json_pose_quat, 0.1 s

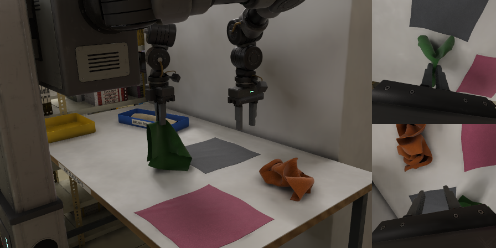R 528 -127 173, 0 0 -100, -100 2 0, 47. L 357 98 171, 0 0 -100, -2 -100 0, 9. Base. Camera -288 -893 514, 58 76 -29, 79 -61 -4
{"right": {"position": [0.528, -0.127, 0.173], "rotation": [0.000, -0.701, 0.713, -0.001], "gripper": 0.047}, "left": {"position": [0.357, 0.098, 0.171], "rotation": [0.002, -1.000, 0.009, 0.001], "gripper": 0.009}, "base": [0.000, 0.000, 0.000]}

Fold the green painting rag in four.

{"left": {"position": [0.369, 0.097, 0.160], "rotation": [0.001, -1.000, 0.009, 0.001], "gripper": 0.005}}
